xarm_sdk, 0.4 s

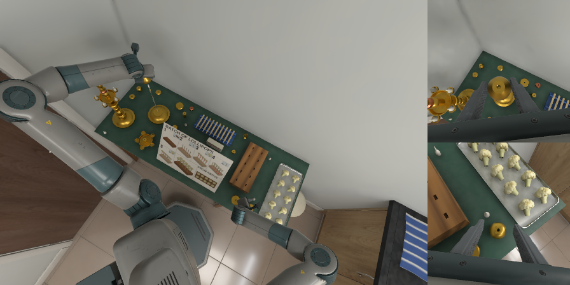R 510 -25 73, 49 -10 -87, -20 -98 0, 68. L 291 792 397, 19 47 -86, 93 -37 0, 53. Base. Camera 214 106 1227, 24 25 -94, 87 -49 9
right.set_servo_cartesian([510.1, -24.8, 72.6, 179.9, -29.9, -11.4])
right.set_gripper_position(449)
left.set_servo_cartesian([290.9, 791.9, 396.6, 179.9, -30.2, 68.2])
left.set_gripper_position(350)
base.move(0.0, 0.0, 0.0)

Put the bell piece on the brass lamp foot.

right.set_servo_cartesian([510.3, -23.8, 72.6, 179.9, -29.9, -11.4])
left.set_servo_cartesian([292.1, 787.3, 391.8, 179.7, -29.9, 68.4])
left.set_gripper_position(284)
